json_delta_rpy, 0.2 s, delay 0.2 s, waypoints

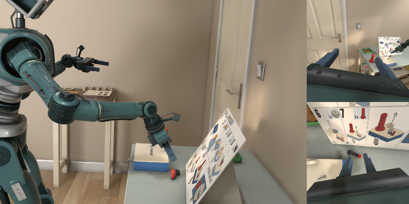R 573 -415 898, 51 -2 -86, -7 -100 -2, 33. L 421 307 1146, 83 -55 -7, -55 -82 -17, 110. Base. Camera 118 -1557 1363, 30 93 -21, 95 -30 5

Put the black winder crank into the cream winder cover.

{"right": {"position": {"x": 0.0, "y": 0.0, "z": -20.0}, "rotation": {"roll": -0.2, "pitch": 0.3, "yaw": -0.4}}, "left": {"position": {"x": -0.2, "y": -0.1, "z": -0.1}}, "base": {"forward": 0.4, "left": 0.2, "turn_left": 0.0}}
